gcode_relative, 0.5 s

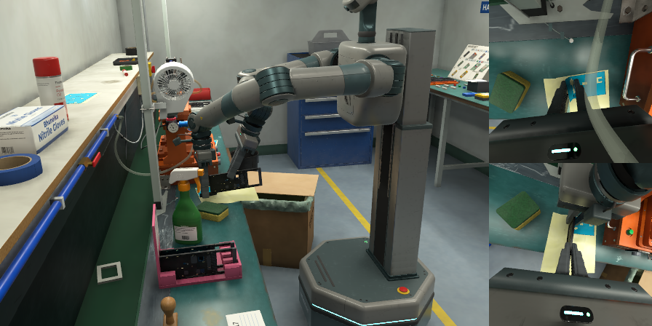R 600 194 83, 40 -12 -91, 6 -99 15, 5. L 696 189 14, 1 6 -100, 11 -99 -6, 20. Base. Camera 710 1640 632, -10 -94 -33, -99 12 -3

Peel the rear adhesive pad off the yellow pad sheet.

T1 G91 G1 X-0.2 Y-0.8 Z1.5 A0.0 B0.0 C0.0 S0.0
T2 G91 G1 X0.6 Y-2.8 Z5.7 A-1.7 B-0.5 C0.2 S0.0
